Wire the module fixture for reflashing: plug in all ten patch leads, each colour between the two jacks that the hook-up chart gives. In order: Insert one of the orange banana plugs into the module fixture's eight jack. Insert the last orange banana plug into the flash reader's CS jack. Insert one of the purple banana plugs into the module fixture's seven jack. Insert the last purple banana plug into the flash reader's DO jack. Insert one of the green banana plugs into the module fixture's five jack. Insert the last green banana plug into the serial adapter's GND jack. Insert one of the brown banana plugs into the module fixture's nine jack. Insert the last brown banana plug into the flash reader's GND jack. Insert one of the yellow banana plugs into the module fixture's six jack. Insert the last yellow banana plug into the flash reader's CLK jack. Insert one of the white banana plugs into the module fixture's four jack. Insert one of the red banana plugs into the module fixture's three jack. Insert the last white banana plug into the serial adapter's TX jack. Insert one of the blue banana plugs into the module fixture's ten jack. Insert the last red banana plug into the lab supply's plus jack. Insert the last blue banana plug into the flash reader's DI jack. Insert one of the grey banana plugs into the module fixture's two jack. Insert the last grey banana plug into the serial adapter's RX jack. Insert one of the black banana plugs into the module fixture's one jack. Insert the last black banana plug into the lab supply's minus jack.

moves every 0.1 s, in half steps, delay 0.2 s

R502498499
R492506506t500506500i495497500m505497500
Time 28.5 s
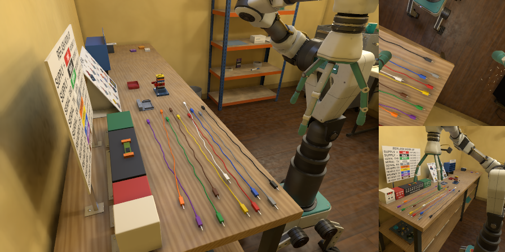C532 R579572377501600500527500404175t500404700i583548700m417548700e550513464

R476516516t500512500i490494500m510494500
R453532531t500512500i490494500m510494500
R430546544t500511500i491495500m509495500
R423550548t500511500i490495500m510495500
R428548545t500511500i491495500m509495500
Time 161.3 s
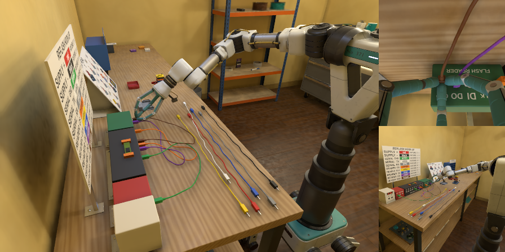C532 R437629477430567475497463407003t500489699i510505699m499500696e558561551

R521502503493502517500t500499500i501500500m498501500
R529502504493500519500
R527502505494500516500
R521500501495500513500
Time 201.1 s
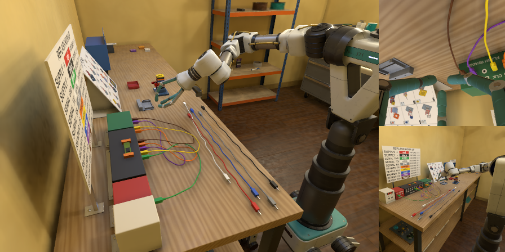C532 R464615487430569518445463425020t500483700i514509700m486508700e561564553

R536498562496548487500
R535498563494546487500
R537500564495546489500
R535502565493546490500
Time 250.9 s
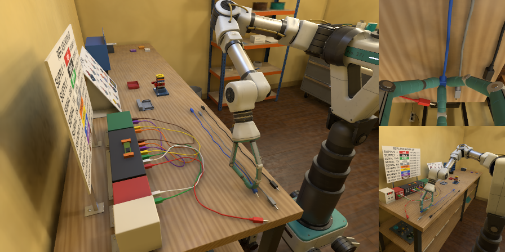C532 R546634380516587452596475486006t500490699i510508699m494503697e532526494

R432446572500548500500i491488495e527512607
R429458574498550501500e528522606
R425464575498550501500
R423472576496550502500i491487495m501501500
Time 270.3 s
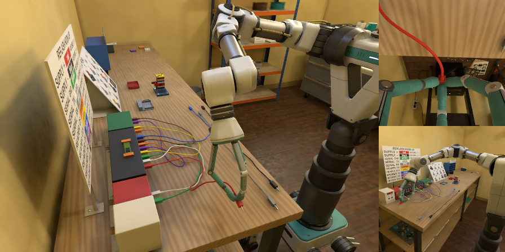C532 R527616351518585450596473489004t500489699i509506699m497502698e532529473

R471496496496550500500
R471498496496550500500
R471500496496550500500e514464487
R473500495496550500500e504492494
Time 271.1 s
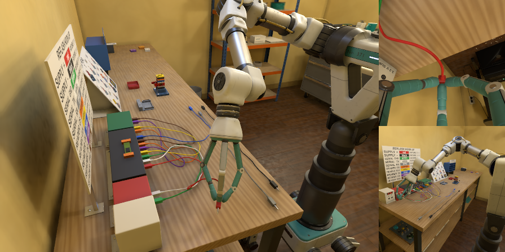C532 R515616349488583445576472441004t500489699i509506699m497502698e536515471

R473508491493550503500e487548491
R472510489493550503500
R472510489493550503500
R474512488494550505500
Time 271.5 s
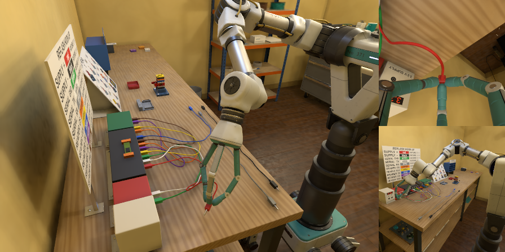C532 R509618349472581448557471424004t500489699i509506699m497502698e534520470

R474512488494550505500
R474516488494550507500
R474516488494550507500m500499500e506532444
R474516488494550507500
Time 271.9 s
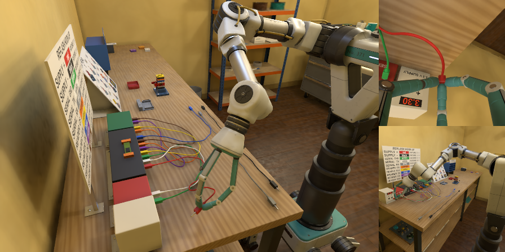C532 R503620348457578455535469412004t500489699i509506699m497502698e533527466

R473520486494550507500
R467526482495548509500
R457534480495544509500
R456538481499532507500
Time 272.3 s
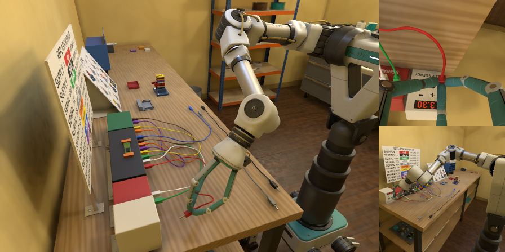C532 R498623346444576467510467406004t500489699i509506699m497501698e534532457

R459536484
R471524490
hold
R496502497498500501500
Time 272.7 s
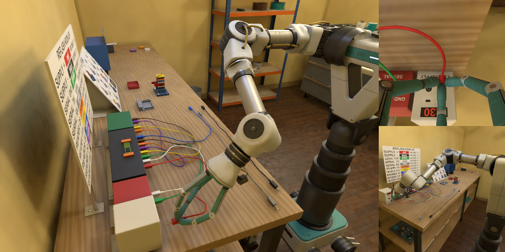C532 R490629344436574477495466406004t500489699i509506699m497501698e537540447

Re501498497
hold
R502498499
hold
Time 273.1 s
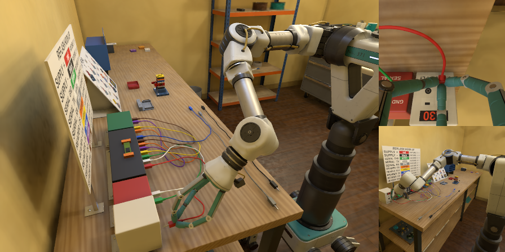C532 R489630344436573476495466406004t500489699i509506699m497501698e537542446

R500498500499498503500
R498496501497496508500
R498496501496496511500
R497496499498496510500
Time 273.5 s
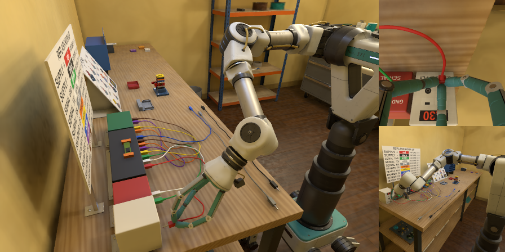C532 R489630344436573476496465406004t500489699i509506699m497501698e537541446

R496498497499498507500
R494498496500498504500
R493498494
R491498495
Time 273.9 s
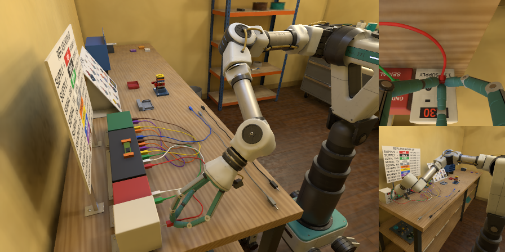C532 R487629344433569474499464407004t500489699i509506699m497501698e537542447

R494498496
R496498497
hold
hold
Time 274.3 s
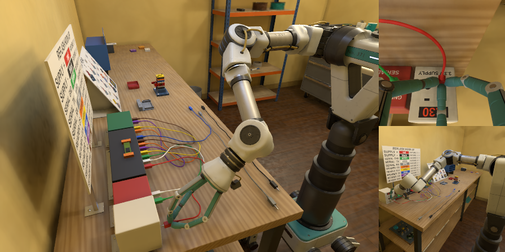C532 R486629343433569473500464407004t500489699i509506699m497501698e537542446

hold
R499498498499500503500t501514495i486483492m504498499
Rt501518493i482480490m509496497
R496500497497500504500t501520492i480479488m511494495
R491500495499500503500t501520492i478478487m512494495
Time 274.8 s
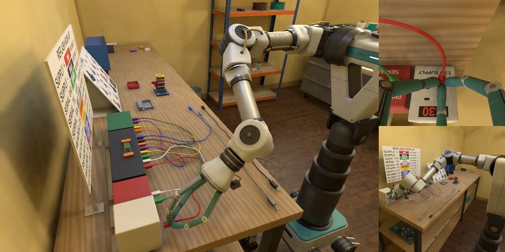C532 R486629343432568473500464407003t500489699i509506699m498501698e537542446

R487502495t501519492i480478487m511494495
R484500494t501519493i480478488m510495496
Rt501519493
hold
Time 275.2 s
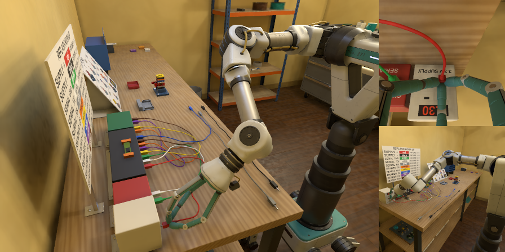C532 R484629342431567473501463407002t500489698i509506699m499501698e537543446

Rt501519492i480477487m508496497
hold
hold
R502502499498502505500t501510497i489488495m504498499
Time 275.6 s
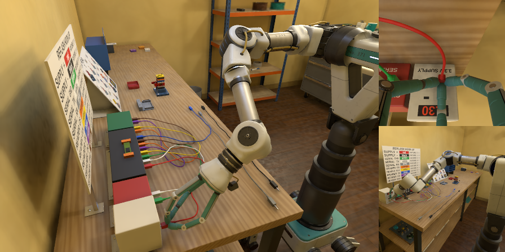C532 R484629342431567473501463407002t500489698i509505699m499500697e537544446

R510502502496504511500t500501500i500501500m500501500
R517506503494506516500t500499500i501501500m499501500
R524504504493506519500t500499500i501500500m498501500
R528504502493504519500t500498500i501499500m498501500
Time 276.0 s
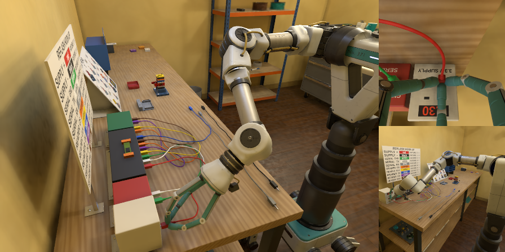C532 R484629342429565473501462407004t500488699i510507700m498501698e537544446

R525504501494502516500
R516502501
Rt500501500
Rt500503500
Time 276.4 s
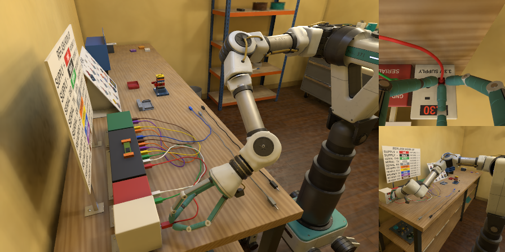C532 R487630343423557472502459409008t500486699i511507700m496502698e537548445

Rt500502500i501500500m496502501
Rt500499500m493504501
Rt500498501m493504502
Rt500503501i495497500m502499501
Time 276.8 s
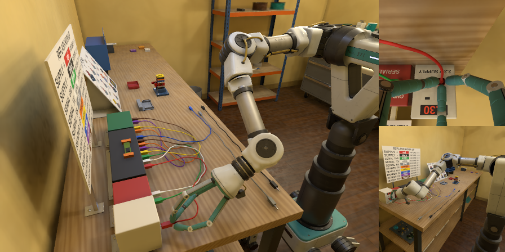C532 R488630343422556472503459409008t500488699i512507700m494503698e537548445

Rt500503501m503498501
Rt500505500i495497500m504498500
Rt500505500i495497500m505498500
Rt500502499i497499499m502499499
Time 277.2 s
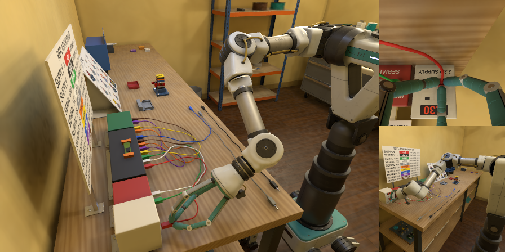C532 R488630343422556472503459409006t500490700i508504700m493504700e537548445

Rt500506497i491494495m507496496
Rt500511495i485490492m513492493
Rt500511496i486491493m513493494
Rt500505498i492495496m507496497
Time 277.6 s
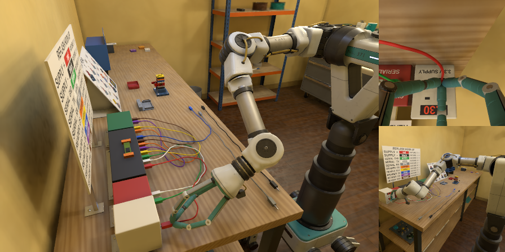C532 R488630343422556472503459409000t500492699i505503699m496502698e537548445

R497498499t500505498i491495496
R494496496500502500500t500497502i501501501m499501502
R489494496m502499502
R486492493t500497501
R484492494m505497500
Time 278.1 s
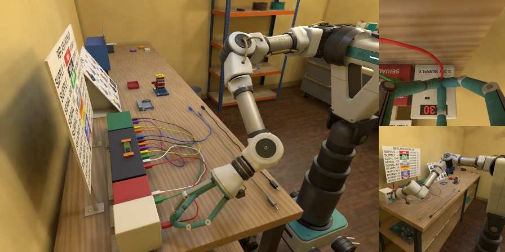C532 R487630343422556472503459409000t500493699i506503699m496502699e537548445

R481492493t500504499i495499499m505498498
R481494493t500509497i490495496m508496495
R479494492m508496495
R479494492
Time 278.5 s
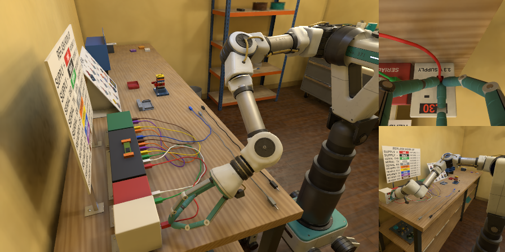C532 R487629343422557473502459409001t500489699i507504700m498501700e538548444

R481496493t500509498
hold
hold
hold
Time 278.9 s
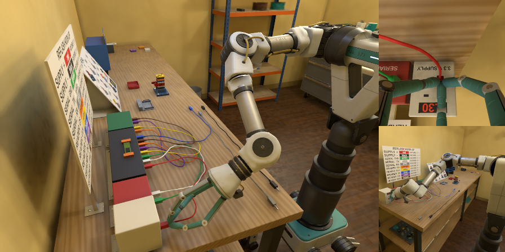C532 R486629342422557473502459409000t500489699i506503699m499500698e538548444

R493496499t500508498i493496497m505499498
R501498502t500503499i499499498m498503499
R504498503t500497500i505503500m490507501
R507496506t500494501i508505501m487508502
R512480516t500493501i508505501
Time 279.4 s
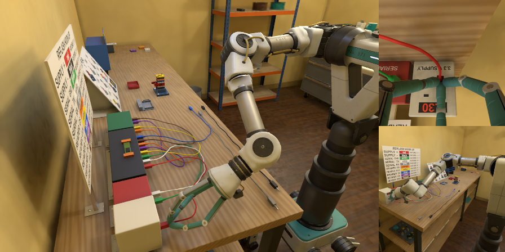C532 R486629342422557473501459409000t500490699i506503699m499500698e538548444

R517464532i504502501
R521450563500502500500t500499500i501500500
R521446594501508497500t500501500e475450574
R521452618502518495500e477450582
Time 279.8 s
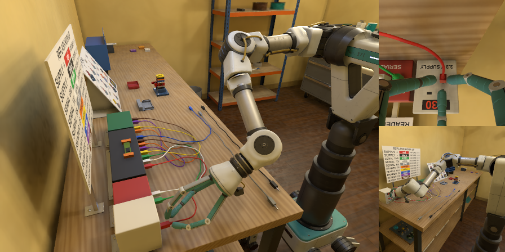C532 R487627344422556473502459409020t500483700i514508700m487508700e537547447

R519458628503528492500e482456577
R517468634504536489500e486466569
R515474634504540489500e489472565
R514478635503542488500e491476564
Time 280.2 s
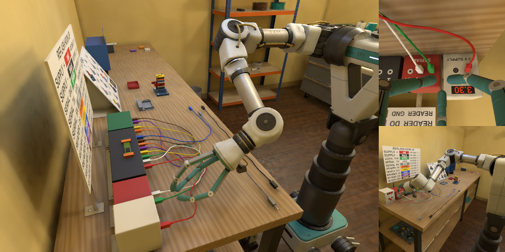C532 R489619361421558479494459409019t500484700i514508700m486508700e533539459

R514482637503544488500e491482571
R513484638500544487500e493486570
R511486639500544487500e495490573
R508490638500544487500e497492577
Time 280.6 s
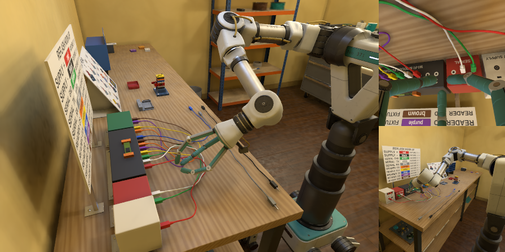C532 R492616385423563496472461412019t500484700i514508700m486508700e531535470

R508492638500544487500e499494582
R508492638498544487500e502498583
R508492638498544487500e505498590
R507496641497544488500e510496595
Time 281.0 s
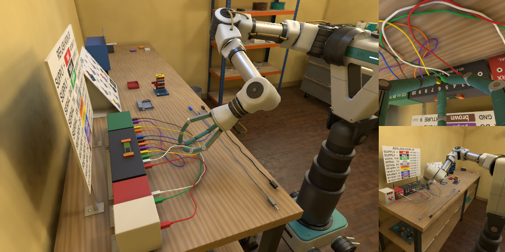C532 R493615408429569513450463422019t500484700i514508700m486508700e530533483

R506498639497544488500
R506500639495544489500
R506502639495544489500
R507502641495542489500e529508608
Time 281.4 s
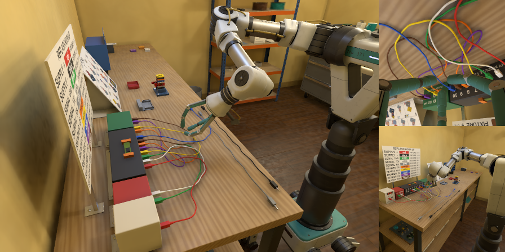C532 R495615432439574528430466437019t500484700i514508700m486508700e532532498

R505504641495542489500e535510610
R505506641493542490500e543510613
R505510641493544490500e547510608
R504510642491544491500
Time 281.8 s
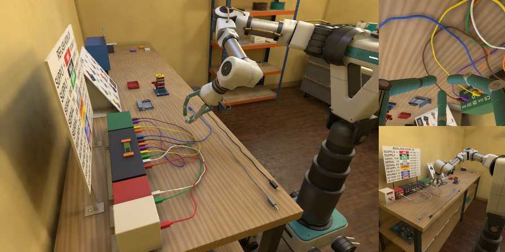C532 R496616455451579538416469456019t500484700i514508700m486508700e536533516

R505514641492542493500
R504518642490542494500
R503520641490540494500
R504524640491536495500
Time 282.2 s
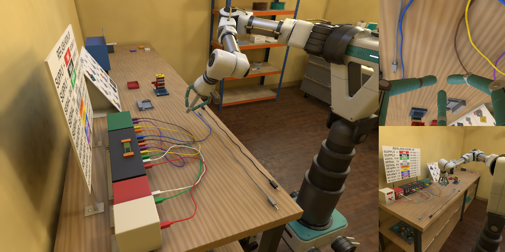C532 R497618479466583544406472479019t500484700i514508700m486508700e544535533

R506530639494530496500
R506540634496520497500
R507548623
R507552594
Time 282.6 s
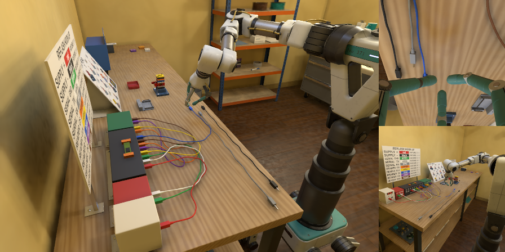C532 R498623502478586545403474501019t500484700i514508700m486508700e555540549

R506550564
R504534531
R503518512
hold
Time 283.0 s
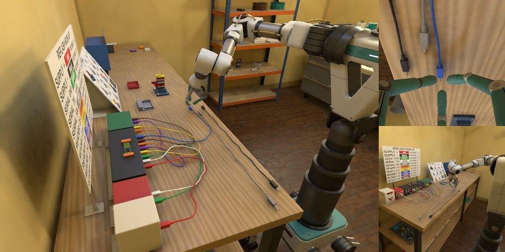C532 R499631519481587546403476506019t500484700i514508700m486508700e565545558

hold
hold
hold
hold
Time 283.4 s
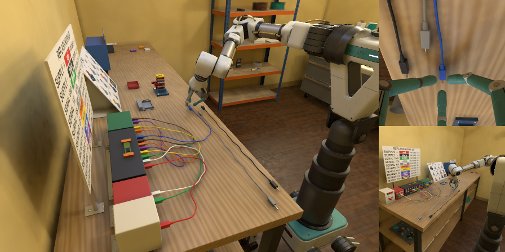C532 R499634521480587546403475505019t500484700i514508700m486508700e566546559

hold
R501496497
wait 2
R501504497
R501512497e497498499
R502520499500498500500e497496499
R502522499e496502497
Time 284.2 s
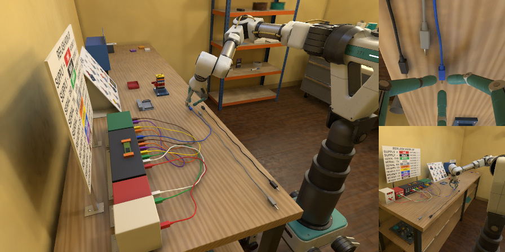C532 R499634521480587546403475505019t500484700i514508700m486508700e566546559

R502522499e496504497
R504518498
R504512498
hold
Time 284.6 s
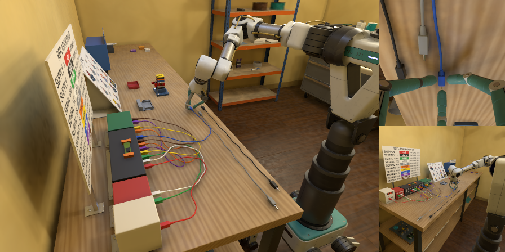C532 R499638521480587546403475505019t500484700i514508700m486508700e565546558

hold
hold
R502498499t500503500i497499500m503498500
Rt500505500i495498500m505497500
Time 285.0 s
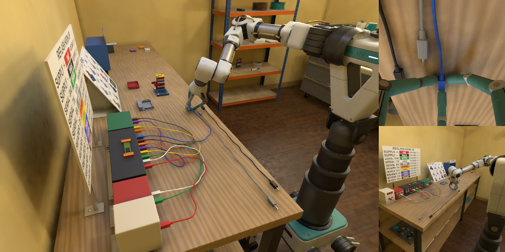C532 R499639521480587546403475504019t500484700i514508700m486508700e564546558

Rt500505500i495498500
Rt500501500i495497500m505497500
Rt500504499i495497498m505497498
Rt500508497i491494496m510494496
R502496499
